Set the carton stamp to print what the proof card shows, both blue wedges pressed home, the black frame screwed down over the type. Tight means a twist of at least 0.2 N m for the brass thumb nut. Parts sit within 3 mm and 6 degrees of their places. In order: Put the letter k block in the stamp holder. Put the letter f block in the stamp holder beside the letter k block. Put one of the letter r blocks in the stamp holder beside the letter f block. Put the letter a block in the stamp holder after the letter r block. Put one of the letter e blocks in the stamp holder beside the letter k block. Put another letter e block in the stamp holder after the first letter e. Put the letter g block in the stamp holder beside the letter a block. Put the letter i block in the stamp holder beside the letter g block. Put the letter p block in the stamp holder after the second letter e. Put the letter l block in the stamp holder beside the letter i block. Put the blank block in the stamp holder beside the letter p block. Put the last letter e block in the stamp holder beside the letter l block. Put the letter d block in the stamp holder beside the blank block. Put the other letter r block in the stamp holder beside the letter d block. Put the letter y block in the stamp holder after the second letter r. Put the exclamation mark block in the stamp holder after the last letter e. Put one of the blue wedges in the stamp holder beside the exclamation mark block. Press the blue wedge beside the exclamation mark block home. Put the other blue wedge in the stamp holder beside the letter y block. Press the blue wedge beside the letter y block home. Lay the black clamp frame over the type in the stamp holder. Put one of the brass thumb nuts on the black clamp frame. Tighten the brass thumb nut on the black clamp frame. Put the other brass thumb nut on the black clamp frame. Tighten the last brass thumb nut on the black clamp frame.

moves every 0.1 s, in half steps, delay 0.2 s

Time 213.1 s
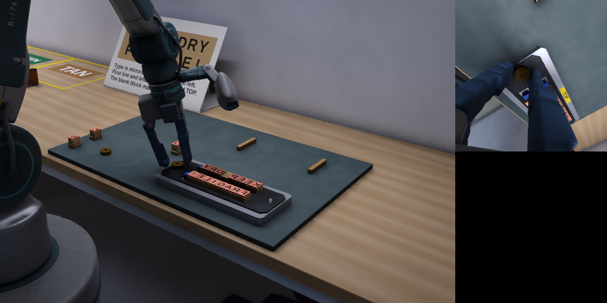C524 R478620500521598503597479512031e429486447

R493496510502414500500
R492496508502416500500
R490498505502416500500
R490498503502414500500
R488498503502412500500
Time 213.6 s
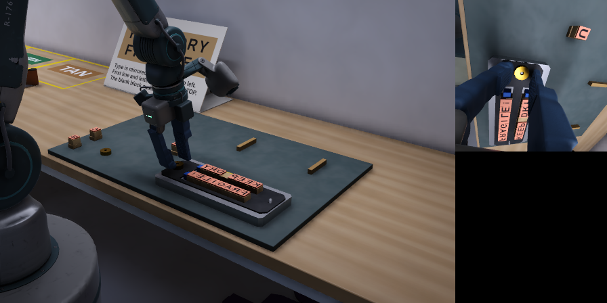C524 R477620502513598516561479577031e429485443

R486498503502406502500
R484498501500398502500
R486496497502392500500
R484498493502390500500
R487498489500388502500
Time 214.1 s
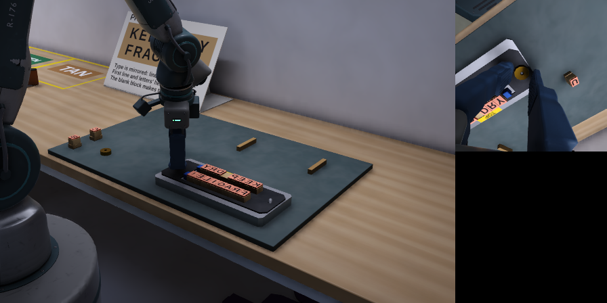C524 R474620503496598520482479596031e433486444

R489498489500388502500
R491498487500388502500
R491498483500388502500
R495498484500388502500
R499498484500388500500
